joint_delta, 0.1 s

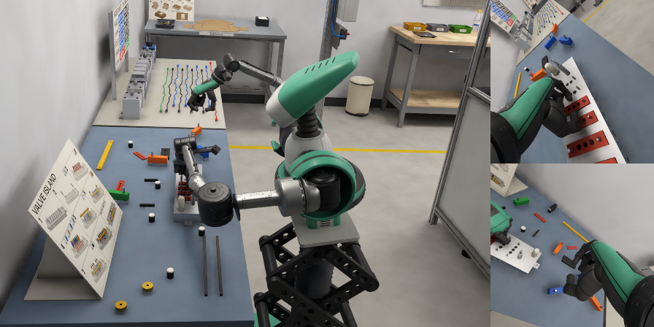R joints 92 110 -52 123 100 -78 17, 376 -422 224, 0 2 -100, 100 0 0, 12, tips 17 27 106, 17 66 108, 6 43 74, -10 40 66, -21 40 59. L joints 90 7 -82 88 87 -60 -9, 418 -190 40, -2 1 -100, -3 100 1, 14, tips 17 -26 106, 18 -65 108, 7 -45 63, -10 -43 56, -22 -42 51. Torso joints 213. Base. Camera 417 1394 897, -11 -89 -44, -99 9 7

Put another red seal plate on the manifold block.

R501500502499501498500501t500500500i500500500m500500500r500499500l500500500 L533498517500528478507499t500498500i499499500m500501506r500503503l501502504 T499 B500500500
